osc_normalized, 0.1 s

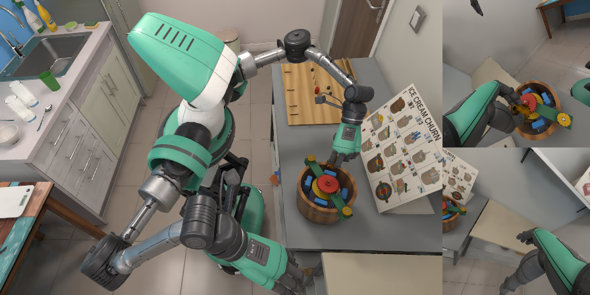R 348 -414 430, 0 0 -100, 100 -1 0, 96, tips 15 -12 123, 21 106 124, 4 106 125, -13 107 122, -28 104 102. L 483 5 254, 1 0 -100, 4 100 0, 15, tips 16 -30 124, 24 -60 125, 6 -59 125, -10 -43 56, -22 -42 51. Base. Camera 368 -540 1004, -29 53 -80, 94 32 -13

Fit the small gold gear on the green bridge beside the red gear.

[0.000, 0.000, 0.000, 0.000, 0.000, 0.000, -1.00, 0.000, 0.000, 0.000, 0.000, 0.000, 0.000, 0.000, 0.000, 0.000, 0.000, 0.000, 0.000, 0.000, 0.000, 0.000, 0.032, -0.097, 0.020, -0.002, 0.003, -0.108, 1.00, 0.000, 0.000, 0.000, 0.000, 0.000, 0.000, 0.000, 0.000, 0.000, 0.000, 0.000, 0.000, 0.000, 0.000, 0.000, 0.000, 0.000, 0.000]
